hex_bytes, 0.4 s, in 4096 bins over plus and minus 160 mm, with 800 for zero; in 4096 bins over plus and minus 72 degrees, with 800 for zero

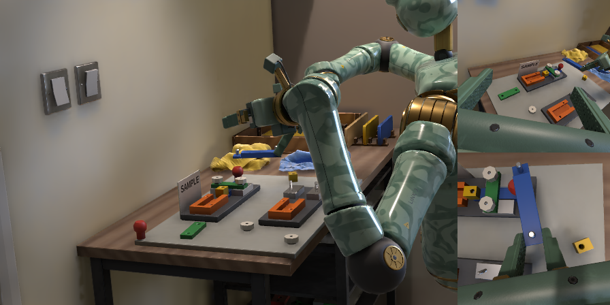R 101 427 1893, -54 84 9, 16 0 99, 24. L 34 260 1441, -46 27 85, 88 0 47, 110. Base. Camera 1394, -1 22 98, 100 7 0

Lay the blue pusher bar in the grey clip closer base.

7066DF7139767FF5B1DED800800800800800800000800800800
